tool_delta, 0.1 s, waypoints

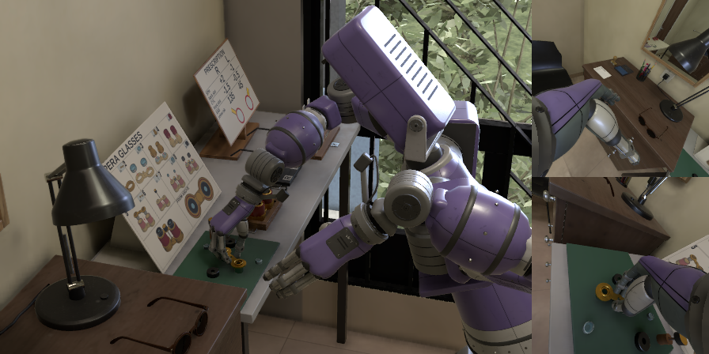R -107 1135 1719, 0 100 -1, -86 0 -51, 11, tips 15 34 124, 23 59 125, 7 60 125, -10 40 64. L 32 786 1180, -39 67 63, 72 -20 66, 96, tips 15 12 123, 21 -106 124, 4 -106 125, -13 -107 122. Base. Camera 1169, -1 48 88, 100 2 0

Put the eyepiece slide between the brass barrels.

R490489454500500500489t500510497i500494498m499494497r500500495 L500501499 B500500500
